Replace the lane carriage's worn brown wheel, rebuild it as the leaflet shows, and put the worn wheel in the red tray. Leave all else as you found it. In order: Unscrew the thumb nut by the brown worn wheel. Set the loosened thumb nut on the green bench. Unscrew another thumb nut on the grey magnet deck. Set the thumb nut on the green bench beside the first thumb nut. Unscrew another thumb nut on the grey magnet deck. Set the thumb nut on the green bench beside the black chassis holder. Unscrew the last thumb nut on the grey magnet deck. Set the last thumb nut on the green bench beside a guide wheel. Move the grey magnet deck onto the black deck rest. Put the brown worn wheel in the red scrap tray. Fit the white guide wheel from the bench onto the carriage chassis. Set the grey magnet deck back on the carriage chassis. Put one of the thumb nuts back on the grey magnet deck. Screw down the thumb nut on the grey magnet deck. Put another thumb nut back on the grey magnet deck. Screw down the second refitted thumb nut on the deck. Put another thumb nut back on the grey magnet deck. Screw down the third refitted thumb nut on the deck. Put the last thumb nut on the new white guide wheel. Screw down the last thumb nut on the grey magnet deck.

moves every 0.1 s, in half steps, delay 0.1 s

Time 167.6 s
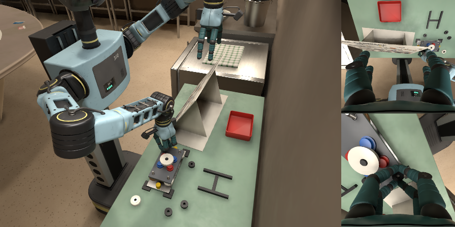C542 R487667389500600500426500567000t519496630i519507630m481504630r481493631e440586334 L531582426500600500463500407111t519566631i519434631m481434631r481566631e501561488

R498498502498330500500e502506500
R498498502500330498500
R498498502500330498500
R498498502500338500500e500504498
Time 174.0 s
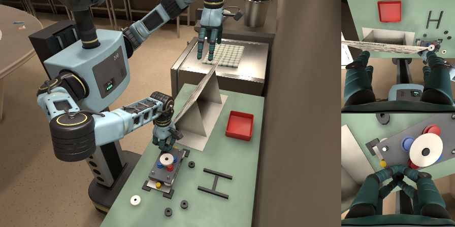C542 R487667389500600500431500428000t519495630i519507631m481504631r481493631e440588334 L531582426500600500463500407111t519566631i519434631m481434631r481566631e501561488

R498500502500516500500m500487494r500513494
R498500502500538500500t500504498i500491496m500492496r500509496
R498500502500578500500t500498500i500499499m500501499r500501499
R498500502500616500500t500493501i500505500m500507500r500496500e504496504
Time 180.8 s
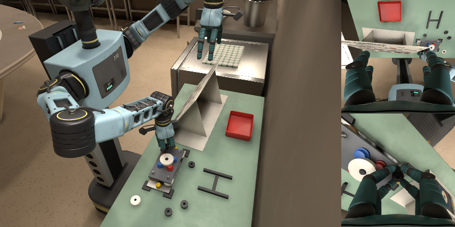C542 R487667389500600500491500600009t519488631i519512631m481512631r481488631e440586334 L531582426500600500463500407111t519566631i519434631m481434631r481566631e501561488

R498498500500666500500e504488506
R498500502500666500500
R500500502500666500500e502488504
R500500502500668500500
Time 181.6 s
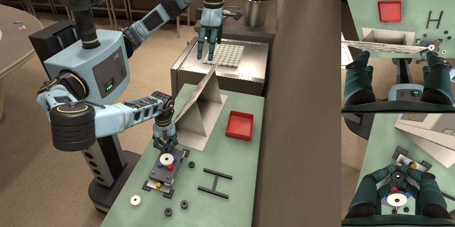C542 R487667389500600500600500495009t519488631i519512631m481512631r481488631e441582336 L531582426500600500463500407111t519566631i519434631m481434631r481566631e501561488

hold
hold
hold
hold
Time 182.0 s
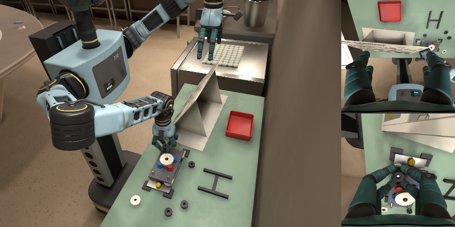C542 R488667389500600500598499482009t519488631i519512631m481512631r481488631e441582336 L531582426500600500463500407111t519566631i519434631m481434631r481566631e501561488

R498500500500488500500t500505500i500495500m500495500r500505500
R498500500500470500500
R498500500500430500500t500505500m500495500r500505500
R498498502500390500500t500505500i500495500m500495500r500505500e500506498
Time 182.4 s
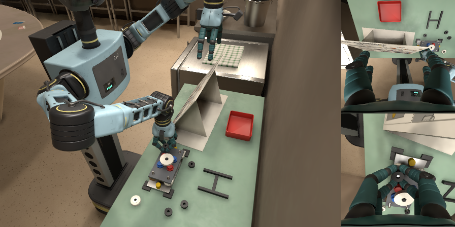C542 R487667389500600500600500495000t519492631i519509631m481508631r481492631e441583336 L531582426500600500463500407111t519566631i519434631m481434631r481566631e501561488

R498498502500358500500t500503499i500496499m500496498r500504498
R498500502500342500500t500506496i500489494m500489494r500511494
R498500502500336500500t500510494i500483490m500483490r500518490e502510498
R498500502498334500500t500511494i500482490m500482490r500519490
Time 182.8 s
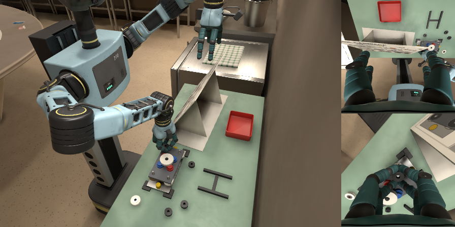C542 R487667389500600501575499566000t519495630i519507630m481505630r481494631e440584335 L531582426500600500463500407111t519566631i519434631m481434631r481566631e501561488

R498498502498332500500r500519490
R498498502498332500500e502510498
R498498502500332500500
R498498502500332500500i500483491e500508498
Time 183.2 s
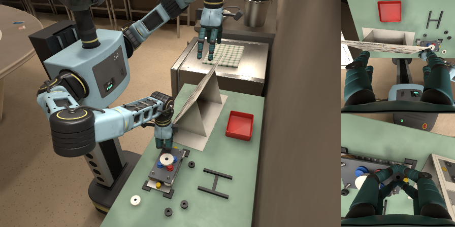C542 R488667389500600500496500600000t519495630i519506630m481505630r481494631e440586334 L531582426500600500463500407111t519566631i519434631m481434631r481566631e501561488

R498498502500332500500
R498498502498332500500e502504500
R498498502498332500500
R498498502500332498500e500502500
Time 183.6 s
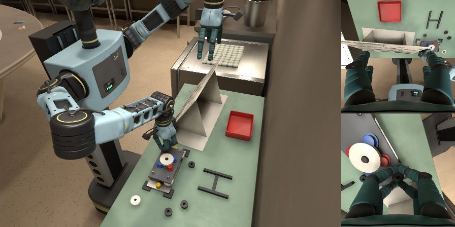C542 R487667389500600500420500560000t519495630i519506630m481505630r481494631e440587334 L531582426500600500463500407111t519566631i519434631m481434631r481566631e501561488

R498498502500334500500
R498498502500342500500
R498498502500382500500
hold
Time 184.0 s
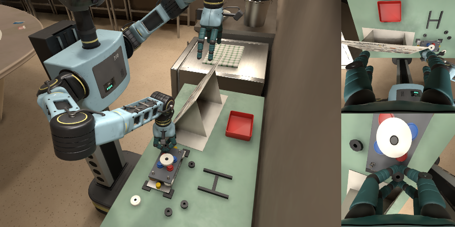C542 R487667389500600500402500482000t519495630i519506630m481505630r481494631e440588334 L531582426500600500463500407111t519566631i519434631m481434631r481566631e501561488

R498498502500468498500
Rt499508496i500485493m500486493r500516492
Rt499506497i500488494m500489494r500513493
hold
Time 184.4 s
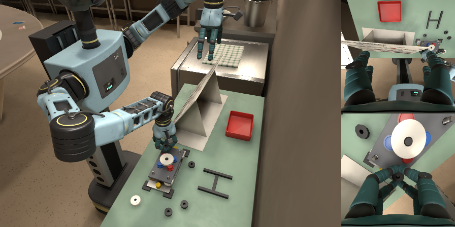C542 R487667389500600500405500469000t519495630i519507630m481505630r481494631e440588333 L531582426500600500463500407111t519566631i519434631m481434631r481566631e501561488

Ri500488494m500489495r500512494
Rt500500499i500495497m500496497r500506496
R498494502500504500500t500489501i500508500m500509501r500492500
R498484502500522500500t500482501i500517501m500518501r500483500
R498474502500544500500t500482501i500518501m500518501r500483501e498480504
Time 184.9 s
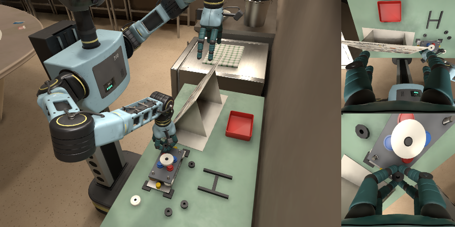C542 R487666389500600500404500471009t519486630i519512630m481511630r481488630e440588333 L531582426500600500463500407111t519566631i519434631m481434631r481566631e501561488

R498472502500568500500m500514501
R500476502500588500500i500506500m500507500
R498482502500604500500t500499500
R500488502500616500500m500501500
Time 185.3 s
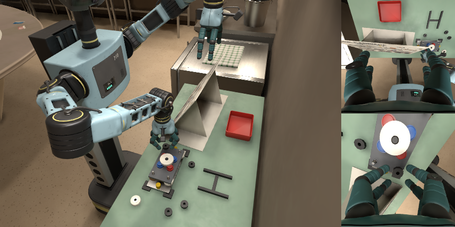C542 R487662389501600500401501512033t519475631i519524631m481524631r481476631e439585334 L531582426500600500463500407111t519566631i519434631m481434631r481566631e501561488

R506494504506620498500e500490504
R514496506510622496500
R520498509512622490500
R520498509512618488500
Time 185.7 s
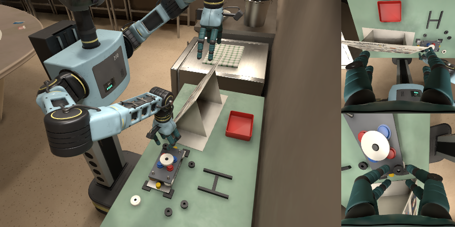C542 R489662390503600503427500569033t519475631i519525631m481525631r481476631e439584334 L531582426500600500463500407111t519566631i519434631m481434631r481566631e501561488

R516506507508600488500
R510514502506580492500
R504522500502560496500e508502504
R502524498502544498500
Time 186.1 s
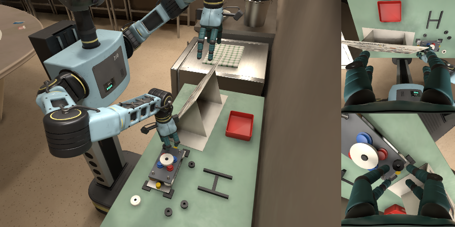C542 R492663390510599503467500595033t519475631i519525631m481525631r481476631e439585333 L530582426500600500463500407111t519566631i519434631m481434631r481566631e501561488

R500520498500528498500
hold
R498504500500506500500
R498500502
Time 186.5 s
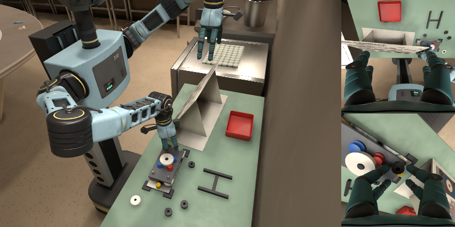C542 R492666390511599502479500598033t519475631i519525631m481525631r481476631e439585334 L531582426500600500463500407111t519566631i519434631m481434631r481566631e501561488

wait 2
Rt500511500i500490500m500489500r500505500
hold
R498498500t500504500i500495500m500495500r500505500
Rt500498500i500500499m500496500r500505500
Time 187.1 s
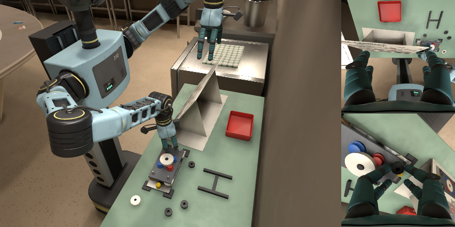C542 R492666390510599502479500598023t519481632i519520632m481517631r481479631e439585334 L531582426500600500463500407111t519566631i519434631m481434631r481566631e501561488

Rr500505500
Rt500502499i500497499m500499499r500501499
R498500504500476500500t500508498i500489497m500492497r500507497
R494500510500430500500t500513496i500482494m500486494r500513494
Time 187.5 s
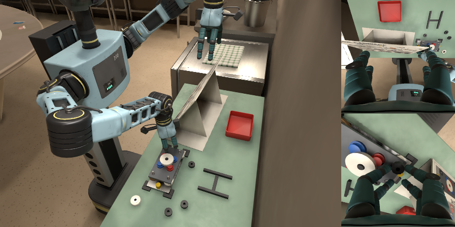C542 R492666390510599502479500598024t519479631i519520631m481515631r481483631e439585334 L531582426500600500463500407111t519566631i519434631m481434631r481566631e501561488

R489498516500388500500t500515495i500478492m500482492r500517493e498508496
R485498517500360500500t500513495m500487494e500508498
R481498515500348500500t500514495e500510498
R480498513500342498500e500510498
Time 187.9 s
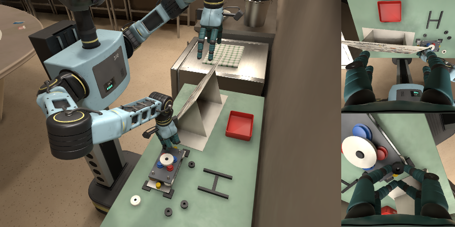C542 R491666392507599507431500572020t519482631i519518631m481505627r481493627e439586333 L531582426500600500463500407111t519566631i519434631m481434631r481566631e501561488

R478498509500342498500
R476498505500340498500
R476498499500342500500
R476496495500340500500e506508502
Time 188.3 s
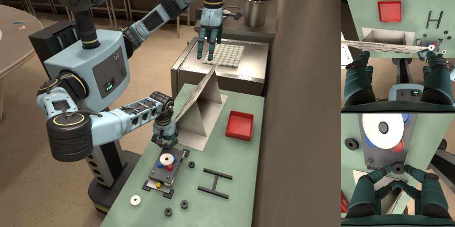C542 R487666393500599510400500497020t519482631i519518631m481505627r481493627e439589333 L531582426500600500463500407111t519566631i519434631m481434631r481566631e501561488

R480494493500366500500
R486494495500410500500
hold
hold
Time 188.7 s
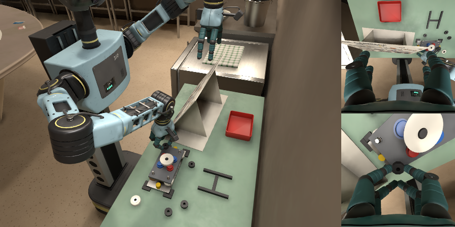C542 R484665392493599508423500436020t519482631i519518631m481505627r481493627e439589333 L531582426500600500463500407111t519566631i519434631m481434631r481566631e501561488

hold
hold
hold
R498482502
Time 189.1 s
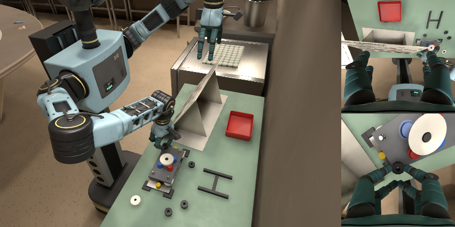C542 R484665392493599508426500432020t519482631i519518631m481505627r481493627e439589333 L531582426500600500463500407111t519566631i519434631m481434631r481566631e501561488

R498466496500504500500
R493454464500528500500
R489454426500556500500i500479491
R486464389500582500500e402498452
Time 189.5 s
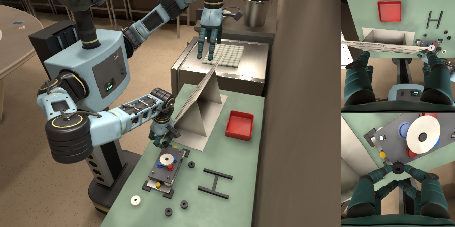C542 R484660390494599508422500437020t519482631i519518631m481505627r481493627e434588330 L531582427500600500463500407111t519566631i519434631m481434631r481566631e501561488

R483478367500598500500e386506452
R483490355500606500500
R483498351500608502500
R483502347498610502500
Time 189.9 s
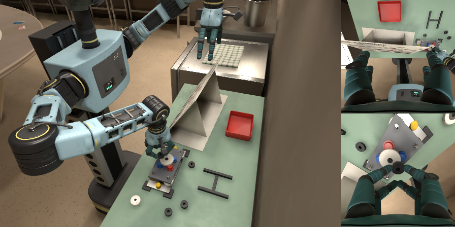C542 R482657370499599511402501483020t519482631i519518631m481505627r481493627e416589323 L530582426500600500463500407111t519566631i519434631m481434631r481566631e501561488

R483506347498608502500
R483524355498602502500
R485546371498588502500
R487576407498564502500e470524497
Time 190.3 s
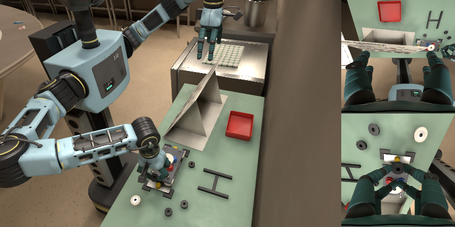C542 R480659347504599511407500537020t519482631i519518631m481505627r481493627e403595321 L530582426500600500463500407111t519566631i519434631m481434631r481566631e501561488

R492598444498538500500e494520498
R495598476e514514501
R496584492498508500500
R496556498
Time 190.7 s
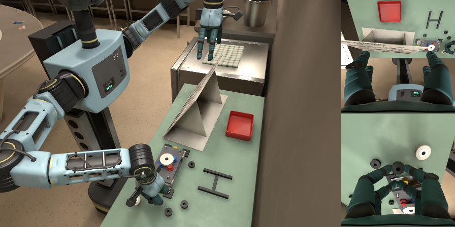C542 R479672338506599510418499557020t519482631i519518631m481505627r481493627e403597321 L531582426500600500463500407111t519566631i519434631m481434631r481566631e501561488

hold
R498510502
hold
hold
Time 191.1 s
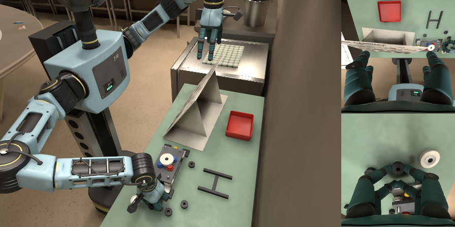C542 R478677337506599509418499558020t519482631i519518631m481505627r481493627e403598321 L530582426500600500463500407111t519566631i519434631m481434631r481566631e501561488

hold
Rt500509497i500483493m500494497r500506497
Rt500503499i500494498m500498499r500502499
R498496502t500499500i500501500m500501500r500499500
R498490502t500497500i500503500m500503500r500497500
